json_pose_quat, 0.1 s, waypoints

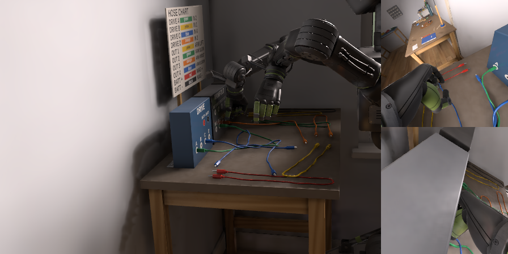R 571 -43 54, 20 16 -97, -4 -98 -17, 11, tips 18 29 107, 18 64 108, 7 44 70, -10 40 63, -22 40 56. L 399 283 137, 24 0 -97, 1 -100 0, 9, tips 18 -30 107, 18 -64 108, 7 -43 74, -10 -40 66, -21 -39 59. Base. Camera 142 1651 504, 32 -91 -26, -95 -31 -7
{"right": {"position": [0.571, -0.043, 0.054], "rotation": [0.083, -0.991, 0.030, -0.097], "gripper": 0.011, "thumb": [0.018, 0.029, 0.107], "index": [0.018, 0.064, 0.108], "middle": [0.007, 0.044, 0.070], "ring": [-0.010, 0.040, 0.063], "little": [-0.022, 0.040, 0.056]}, "left": {"position": [0.399, 0.283, 0.137], "rotation": [0.000, 0.993, 0.004, 0.120], "gripper": 0.009, "thumb": [0.018, -0.030, 0.107], "index": [0.018, -0.064, 0.108], "middle": [0.007, -0.043, 0.074], "ring": [-0.010, -0.040, 0.066], "little": [-0.021, -0.039, 0.059]}, "base": [0.000, 0.000, 0.000]}

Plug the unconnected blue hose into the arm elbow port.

{"right": {"position": [0.555, -0.044, 0.062], "rotation": [0.090, -0.990, 0.033, -0.104], "gripper": 0.009, "thumb": [0.018, 0.029, 0.106], "index": [0.017, 0.064, 0.108], "middle": [0.007, 0.043, 0.074], "ring": [-0.010, 0.040, 0.064], "little": [-0.021, 0.039, 0.057]}, "left": {"rotation": [0.006, 0.993, 0.002, 0.119], "gripper": 0.010, "thumb": [0.017, -0.029, 0.106], "index": [0.018, -0.065, 0.107], "middle": [0.006, -0.044, 0.073]}}
